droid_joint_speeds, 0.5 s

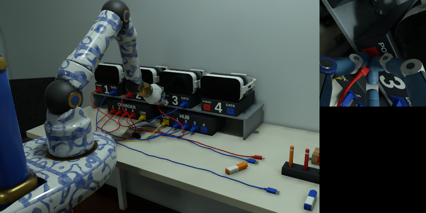R joints 2 44 13 117 11 -40 45, 671 82 132, 85 7 -52, 33 -84 43, 3, tips 0 -13 145, 2 0 139, -12 6 145. Torso joints 572. Base. Camera -521 -792 612, 75 57 -33, 58 -81 -6

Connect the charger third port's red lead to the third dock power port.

[0.00, 0.00, 0.00, 0.01, 0.00, 0.00, 0.00, 0.95, 0.001, -0.021, 0.009, 0.013, 0.009, 0.009, -0.021, 0.015, 0.010, 0.000, 0.000, 0.000, 0.000]
